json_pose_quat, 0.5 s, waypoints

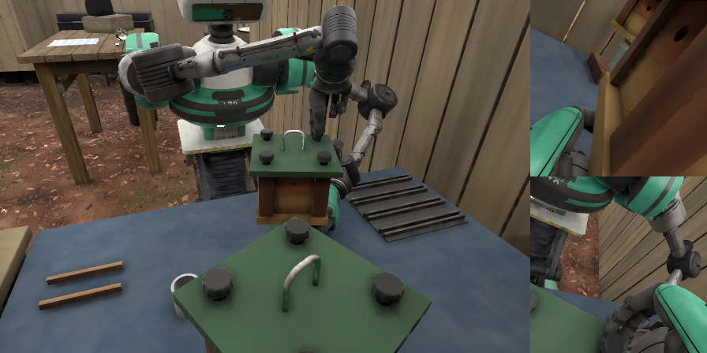R 438 121 255, 0 0 -100, -90 43 0, 22, tips 15 27 125, 24 64 126, 7 63 126, -10 41 66, -22 40 59. L 474 63 58, -1 -95 -30, -100 1 0, 78, tips 15 2 124, 23 -91 125, 6 -91 125, -10 -43 56, -22 -42 51. Base. Camera 994 -168 513, -82 26 -51, 30 95 0
{"right": {"position": [0.438, 0.121, 0.255], "rotation": [0.001, -0.535, 0.845, 0.002], "gripper": 0.022, "thumb": [0.015, 0.027, 0.125], "index": [0.024, 0.064, 0.126], "middle": [0.007, 0.063, 0.126], "ring": [-0.010, 0.041, 0.066], "little": [-0.022, 0.040, 0.059]}, "left": {"position": [0.474, 0.063, 0.058], "rotation": [0.419, 0.568, -0.573, 0.417], "gripper": 0.078, "thumb": [0.015, 0.002, 0.124], "index": [0.023, -0.091, 0.125], "middle": [0.006, -0.091, 0.125], "ring": [-0.010, -0.043, 0.056], "little": [-0.022, -0.042, 0.051]}, "base": [0.000, 0.000, 0.000]}

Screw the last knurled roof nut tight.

{"right": {"position": [0.440, 0.122, 0.256], "rotation": [0.001, -0.192, 0.981, 0.000], "gripper": 0.004, "thumb": [0.017, 0.048, 0.119], "index": [0.022, 0.056, 0.123], "middle": [0.006, 0.056, 0.122], "ring": [-0.010, 0.041, 0.062], "little": [-0.021, 0.041, 0.056]}, "left": {"gripper": 0.064, "thumb": [0.017, -0.034, 0.123], "index": [0.022, -0.072, 0.125], "middle": [0.005, -0.073, 0.124], "little": [-0.021, -0.042, 0.051]}}
